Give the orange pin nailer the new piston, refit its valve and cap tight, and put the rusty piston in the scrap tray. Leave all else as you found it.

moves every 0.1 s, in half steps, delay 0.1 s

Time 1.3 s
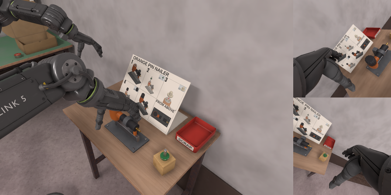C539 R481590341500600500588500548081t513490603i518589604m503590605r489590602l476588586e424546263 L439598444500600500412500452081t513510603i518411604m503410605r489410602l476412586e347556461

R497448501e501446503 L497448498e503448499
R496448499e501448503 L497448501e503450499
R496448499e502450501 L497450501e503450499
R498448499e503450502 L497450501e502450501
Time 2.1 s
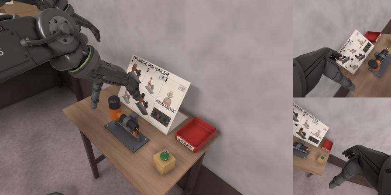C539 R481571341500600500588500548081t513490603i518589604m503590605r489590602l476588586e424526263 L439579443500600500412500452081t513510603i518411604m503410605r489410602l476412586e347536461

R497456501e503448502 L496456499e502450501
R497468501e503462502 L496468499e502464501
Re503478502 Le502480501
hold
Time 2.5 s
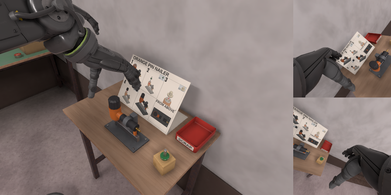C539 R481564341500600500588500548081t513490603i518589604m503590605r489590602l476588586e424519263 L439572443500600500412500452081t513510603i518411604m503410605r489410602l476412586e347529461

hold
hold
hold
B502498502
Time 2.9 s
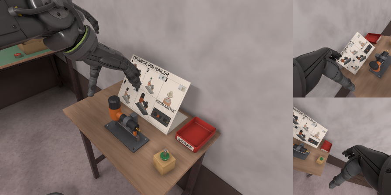C539 R481564341500600500588500548081t513490603i518589604m503590605r489590602l476588586e424519263 L439572444500600500412500452081t513510603i518411604m503410605r489410602l476412586e347529461

B508492507
B518484514
B527476521
B535469527
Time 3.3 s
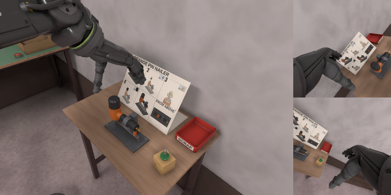C539 R488563345501600500586500552081t513490603i518589604m503590605r489590602l476588586e436519264 L442571446500600500414500448081t513510603i518411604m503410605r489410602l476412586e352529459

B542463532
B547459535
B549457537
B549457538
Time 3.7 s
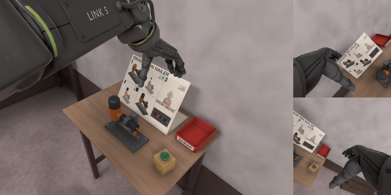C539 R515564354500600500580500560081t513490603i518589604m503590605r489590602l476588586e468519270 L458572450500600500420500440081t513510603i518411604m503410605r489410602l476412586e365529455

R493496499 B548459537
B544462534
B538466530
B531472525
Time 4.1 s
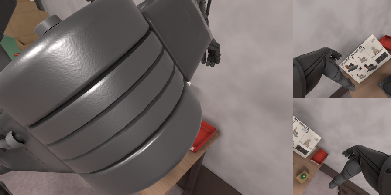C539 R537564367500600500574500568081t513490603i518589604m503590605r489590602l476588586e499519278 L471572457500600500426500432081t513510603i518411604m503410605r489410602l476412586e377529452

B523480518
B513488510
hold
hold
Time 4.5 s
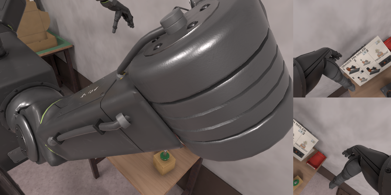C539 R545564372500600500571500570081t513490603i518589604m503590605r489590602l476588586e510519281 L476572459500600500429500430081t513510603i518411604m503410605r489410602l476412586e381529452

hold
hold
hold
hold
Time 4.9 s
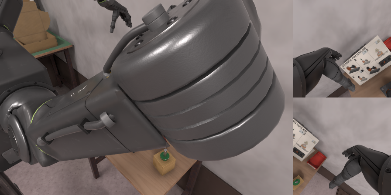C539 R543563372500600500571500570081t513490603i518589604m503590605r489590602l476588586e510519281 L474572459500600500429500430081t513510603i518411604m503410605r489410602l476412586e382529452

hold
hold
hold
hold
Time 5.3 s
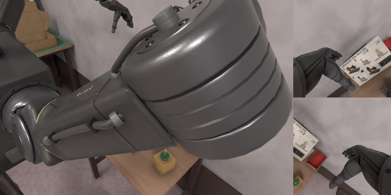C539 R544564372500600500571500570081t513490603i518589604m503590605r489590602l476588586e510519281 L475572459500600500429500430081t513510603i518411604m503410605r489410602l476412586e382529452

hold
hold
hold
hold
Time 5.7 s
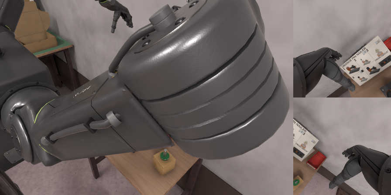C539 R544564372500600500571500570081t513490603i518589604m503590605r489590602l476588586e510519281 L475572459500600500429500430081t513510603i518411604m503410605r489410602l476412586e382529452

Ri501500500r500487501l500496502
Ri502500500m501500500r500463494l502476506
Rm502500500r502448471l505452493
Rr502461456l506452469
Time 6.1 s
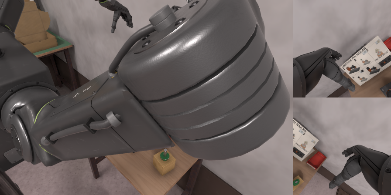C539 R543564372500600500571500570081t513490603i519589604m504590605r490550593l478559591e510519281 L475572459500600500429500430081t513510603i518411604m503410605r489410602l476412586e382529452

Rr502485465l504473460
Rr501498485l501495473
Rl500500492
Rr500500498l500500498
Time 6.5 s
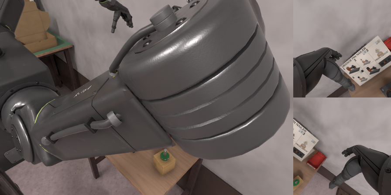C539 R544564372500600500571500570081t513489603i520589604m505590605r492534559l482533552e510519281 L475572459500600500429500430081t513510603i518411604m503410605r489410602l476412586e382529452

R500498494r500500496l500500498
R510500484503504500500
R525502465507508502500e499518472
R541508444513514502500e498532452
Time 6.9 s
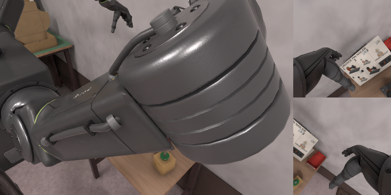C539 R545564371500600501572500570081t513489603i520589604m505590605r492534556l482532550e510519281 L475572459500600500429500430081t513510603i518411604m503410605r489410602l476412586e382529452

R553518423517518504500e498550436
R559536410521520506500e500572423
R558556408525520510500e503596421
R550582420527516516500e507618425
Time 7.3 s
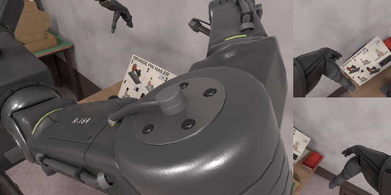C539 R556569356496599514580495560081t513489603i520589604m505590605r492534555l482532550e510532266 L475572459500600500429500430081t513510603i518411604m503410605r489410602l476412586e382529452

R534606447530510519500e513636441
R512626487530500522500e520654462
R486640533527490522500e534660494
R457642579523478520500e543662529
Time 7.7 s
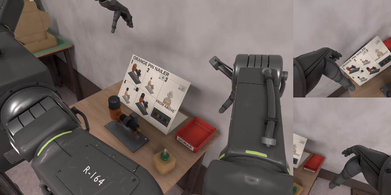C539 R560586351486595530582494557081t513489603i520589604m505590605r492534555l482532550e511550258 L475572459500600500429500430081t513510603i518411604m503410605r489410602l476412586e382529452

R428638619516466518500e549652560
R402622650509456511500e554634591
R381604668503448503500e558608619
R361584672498442494500e555578635
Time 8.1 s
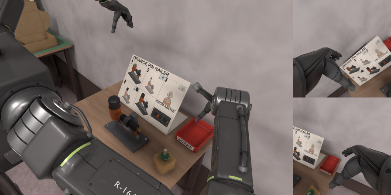C539 R548609371470590533570497572081t513489603i520589604m505590605r492534555l482532550e519576266 L475572459500600500429500430081t513510603i518411604m503410605r489410602l476412586e382529452

R348566667494436484500e552546650
R345550651492434475500e545520651
R350540629491436468500e537496650
R362532603490440464500e526480641
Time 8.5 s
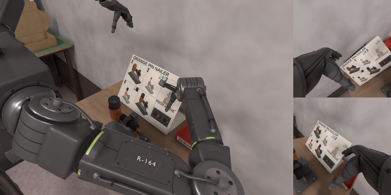C539 R519622401470594515534495594081t513489603i520589604m505590605r492534555l482532550e529587297 L475572459500600500429500430081t513510603i518411604m503410605r489410602l476412586e382529452

R379528580489444462500e519464626
R402524558489452462500e510460610
R423520540491460465500e504458591
R446516526492468470500e500464571
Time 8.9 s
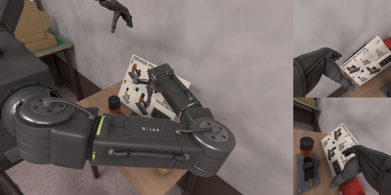C539 R503627412487599504506497600081t513489603i520589604m505590605r492534555l482532550e531582313 L474572459500600500429500430081t513510603i518411604m503410605r489410602l476412586e382529451

R465512514496476477500e499470548
R480506507495486485500
hold
hold
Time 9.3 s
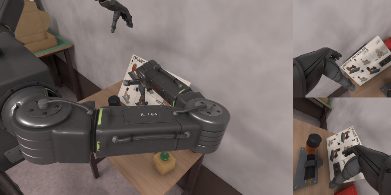C539 R497629415500600500492500600081t513489603i520589604m505590605r492534555l482532550e531576324 L474572459500600500429500430081t513510603i518411604m503410605r489410602l476412586e382529451

hold
hold
hold
hold
R497498497
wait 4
Li501500500r500509501l500502501
Lm501500500r500536496l502520506
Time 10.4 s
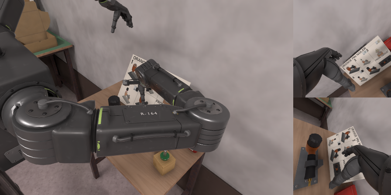C539 R497629415500600499492501600081t513489603i520589604m505590605r492534555l482532550e531576324 L475572459500600500429500430081t513510603i518411604m503410605r490412602l476413586e382529451

Li502500500m502500500r502553473l505545497
Lr502542457l506550473
Lr502518463l503530461
Ll502509470
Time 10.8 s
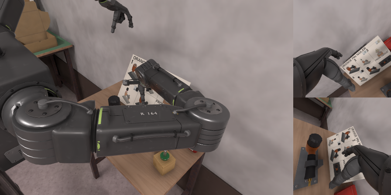C539 R497629415500600499492501600081t513489603i520589604m505590605r492534555l482532550e531576324 L475572459500600500429500430081t513510603i520411604m505410605r491466568l482465572e382529451

Ll500500487
Ri500499500 Li500501500r500499496
R499510496t500506501i500491501m500494500 L496508493498522501500t500495501i500505501m500505500
R499528496t500511501i500486501m500488500 L494524484497556503500
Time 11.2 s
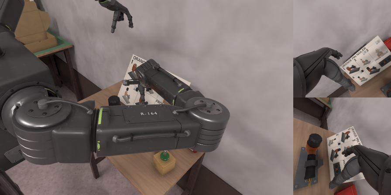C539 R497629414500600500492500600081t513491604i520585605m505588605r492534555l482532550e531576324 L475572459500600500427500432081t513509604i520413605m505412605r491466556l482468551e381529452

R497548497502498499500t500512501i500487501m500488500 L490540477498586504500t500496501m500505500
R497564500t500512500i500488500m500488500 L488548474497602505500t500494501i500503500m500501500l501499499e475558526
R497564500t500512500i500489500m500488500 L488550474497608505500t500499500i500501500m500501500e488558523
R497554497t500512500i500490500m500488500 L489550472497610505500e503556521
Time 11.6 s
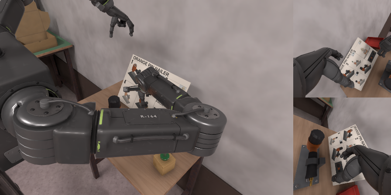C539 R497639415500600500491500600050t513507605i520568606m505572605r492534555l482532550e530582324 L473580455495600500402495480074t513503605i520418605m505416605r491466555l482467550e377538456

R499536496t500510500i500495500m500493500 L489550472500610506500i500499500e517556520
R499520496t500504500i500497500m500495500 L490550469501612504500e530552516
R500508497t500503500m500497500 L488552471501612504500e543548513
Rt500504499i500496499m500497499 L488552471502610506500
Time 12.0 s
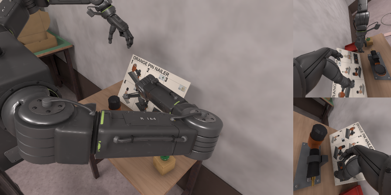C539 R497644414500600500491500600035t513515605i520562606m505563605r492534555l482532550e529584324 L471588451493600504410492544076t513505604i520417605m505416605r491466555l482467550e380547459

R499500498t501517496i499490498m500491497r500500498l500501498 L488550471502610506500
Rt500504500i500498500m500498500r499500500l500501500 L488550471504610505500e565516499
Rt500496501i501504501m500502501r500500501l500500501 L487550469505610503500e566490491
Rr500500501 L485550471507610502500e569466483
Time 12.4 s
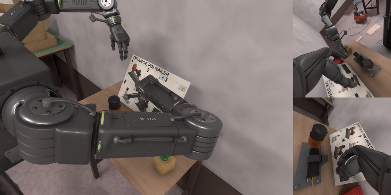C539 R497644414500600500491500600021t513524603i519557605m505558604r491534555l482533549e529584324 L470596447494599510449488585076t513505604i520417605m505416605r491466555l482467550e388552460

L485550471507610502500e570460477
L484550472506610500500e573454472
L485554473507610499500e574452466
L484556475507610499500e571456463
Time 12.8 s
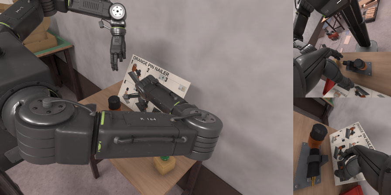C539 R497644414500600500491500600031t513518604i520562606m505561605r492534556l482533550e529584324 L467607442504599515519484597076t513505604i520417605m505416605r491466555l482467550e402543455

L482560476506610498500e565470465
L482564476506610498500e554492474
L482568476505610496500e548502480
L482572476505608493500e542512485
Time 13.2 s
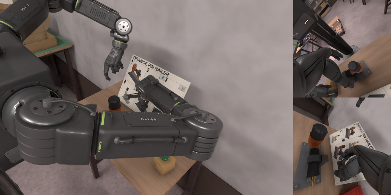C539 R497644414500600500491500600032t513518604i520562606m505561605r492534556l482533550e529584324 L465616439514598514569481570076t513505604i520417605m505416605r491466555l482467550e409539451

L483576477502608493500e535516488
L482578479502608493500e530522492
L483572480502600493500e526526496
L487562482500588494500e521524497
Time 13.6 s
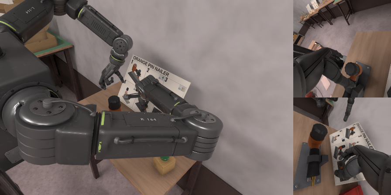C539 R497644414500600500491500600032t513518604i520562606m505561605r492534556l482533550e529584324 L463631434524597502597476507076t513505604i520417605m505416605r491466555l482467550e417543449

L490544485499564496500
L492526491500538497500
hold
L496502498502506499500
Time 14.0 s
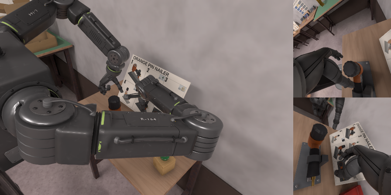C539 R497644414500600500491500600032t513518604i520562606m505561605r492534556l482533550e529584324 L462637432525597494594474479076t513505604i520417605m505416605r491466555l482467550e418545449

hold
L499500498500500500500
hold
hold
L499516498
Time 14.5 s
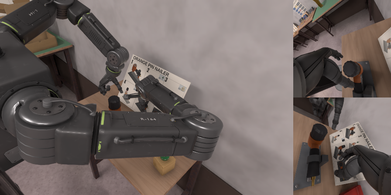C539 R497644414500600500491500600032t513518604i520562606m505561605r492534556l482533550e529584324 L462638432525597494594474478076t513505604i520417605m505416605r491466555l482467550e418545449

L499532498
L499548498
L499552498e519532497
L497552500
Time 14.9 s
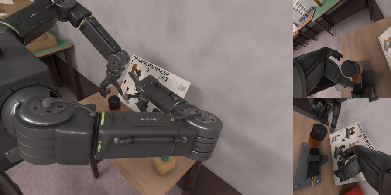C539 R497644414500600500491500600032t513518604i520562606m505561605r492534556l482533550e529584324 L462643432525597494594474478076t513505604i520417605m505416605r491466555l482467550e420550449

L497544500
L499528498
L499514498
hold
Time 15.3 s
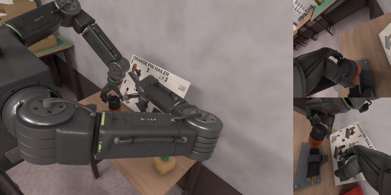C539 R497644414500600500491500600032t513518604i520562606m505561605r492534556l482533550e529584324 L462651432525597494594474478076t513505604i520417605m505416605r491466555l482467550e422553449

Lt500497500i500503500m500503500
Lt500491500i500509500m500508500
Lt500488500i500512500m500512500
Lt500488500i500512500m500512500
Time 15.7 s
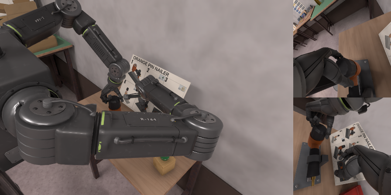C539 R497644414500600500491500600032t513518604i520562606m505561605r492534556l482533550e529584324 L462651432525597494594474478068t513501605i520421605m505420605r491466555l482467550e422554449

Lt500493500i500507500m500508500
Lt500483499i499508500m500507499r500500499
Lt502465493i499516499m500515497r500500497l500500498
Lt504453485i498523497m500522494
Li498524496l500500498
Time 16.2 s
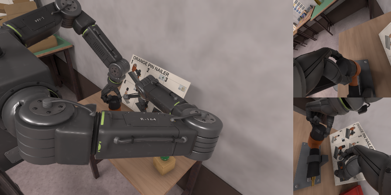C539 R497644414500600500491500600032t513518604i520562606m505561605r492534556l482533550e529584324 L462651432525597494594475478053t513492605i520427605m505427605r492466554l482467548e423554448

Lt504453483i498527495m499526493r500500498l500500498
Lt504454483r500500498
Li497527495r500500498l501499498
hold
Lr500500498l500500498
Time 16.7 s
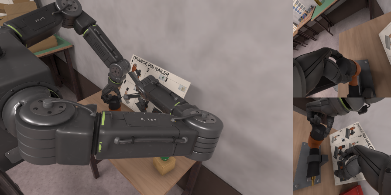C539 R497644414500600500491500600032t513518604i520562606m505561605r492534556l482533550e529584324 L462651432524597494594475478052t513491605i521427605m504427605r492466551l482466546e423554448

hold
L496498498500486497500
L496498498500460497500m501525493r500499498l500499499
L495500497500422497500e488512510
L496498495500388497500
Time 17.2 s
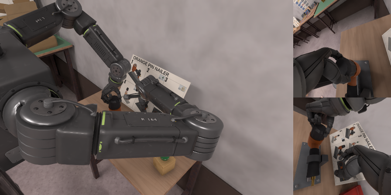C539 R497644414500600500491500600032t513518604i520562606m505561605r492534556l482533550e529584324 L462651432525597498596475490052t509492604i522428605m506427605r492465548l482466544e423554449

L498498491499362496500t511454484i496525495r500499499l500499499e462532527
L499498490499350496500t513456485m498524494e442542537
L499498493499348496500t511457486i495524496e427550541
L502498496500348497500i496523496m499522495
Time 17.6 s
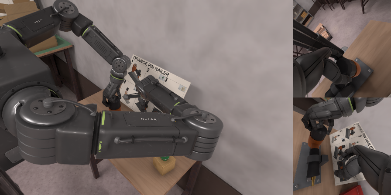C539 R497644414500600500491500600032t513518604i520562606m505561605r492534556l482533550e529584324 L462651432517597519568474569052t515493605i521428605m505428605r492464547l481464543e414560454

L502498499500348497500t504455485i497524496m500522494
L502498499502348499500t503454484i498525495e434514525
L503500500502348499500m501523494
L501500502502348499500e436504518
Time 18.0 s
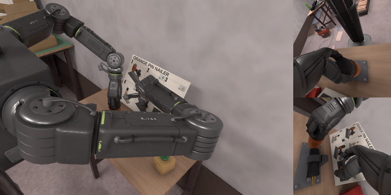C539 R497644414500600500491500600032t513518604i520562606m505561605r492534556l482533550e529584324 L462651432495597525488474596052t515492605i520428605m504428605r492464547l481464543e403563458

L501500502503348497500e439504515
L500500503503348497500e442516513
L500498503502350499500t504456485i497525496m501523494
L500500503502350499500
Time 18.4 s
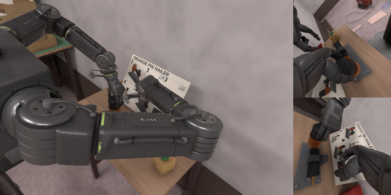C539 R497644414500600500491500600032t513518604i520562606m505561605r492534556l482533550e529585324 L462651432477597513417474550052t514492605i520428605m504427605r492464547l481464543e393565460

L498500504503350500500
L498500504503348500500
L497500503503348500500
L495500504501346502500t503455485i497526496e533532493
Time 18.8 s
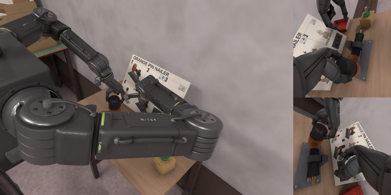C539 R497644414500600500491500600032t513518604i520562606m505561605r492534556l482533550e529585324 L462651432475597493406474478052t514492605i520427605m504427605r492464547l481464543e390568461

L495500504501348502500e555510490
L496500501500348503500e584474484
Re500498503 L494500500501350504500e603444475
L494500500501350504500e612424465
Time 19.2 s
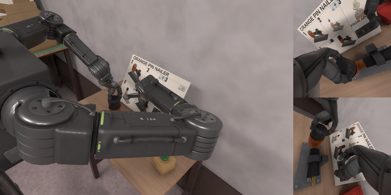C539 R497644414500600500491500600032t513518604i520562606m505561605r492534556l482533550e529584324 L462651432493597475470474408052t514492605i520427605m504427605r492464547l481464543e401568459

L493500501501348504500t503455484i497527495m501524494e602428460
L492498499500348503500e584444460
L493498498498374501500e558464469
L496500498498424501500
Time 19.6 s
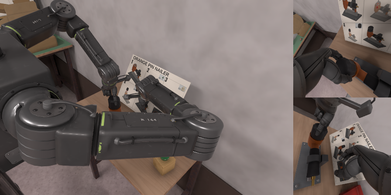C539 R497644414500600500491500600032t513518604i520562606m505561605r492534556l482533550e529584324 L462650432512597478543475413052t514492605i519428605m505427605r492464547l481464543e414559454

hold
hold
L497500500t502455484i498526495m500523494
hold
Lt501465491i499519497m500518496
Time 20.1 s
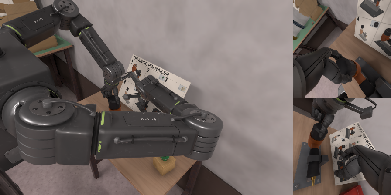C539 R497644414500600500491500600032t513518604i520562606m505561605r492534556l482533550e529584324 L462650432516597481562475425052t514492604i520428605m506427605r492464547l481464543e419557451

Lt500488499i499507500m500506499
Lt500501500i499499500m500499500
Li499498500m500499500
Lt500501500i500498500m500498500
Lt500501500i500498500m500498500
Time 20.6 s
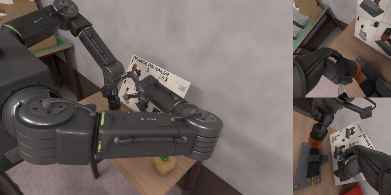C539 R497644414500600500491500600032t513518604i520562606m505561605r492534556l482533550e529584324 L462651432516597480562475425058t514496604i519425605m505425605r492464547l481464543e418557452

Lt500504499i500495500m500495500r500501501l500501501
Lt500510499i500490500m500490500r500502503l501502502
Lt499507500i500493500m500492500r500501505l501503503
Lt499503500i500498500m500497500l500501504
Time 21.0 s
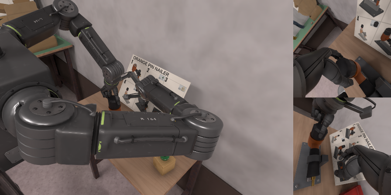C539 R497644414500600500491500600032t513518604i520562606m505561605r492534556l482533550e529584324 L462651432516597480562474426075t513504604i520416605m505416605r492466550l482467545e418557452

L499498498500508500500t499499501i500503500m500502500r500500502
L500498500500548500500m500503500r500500502l500500502
L501498502500596500500t500499500l501501502e487478503
L501498502500632500500t500499500r500500502l501501502e469486513
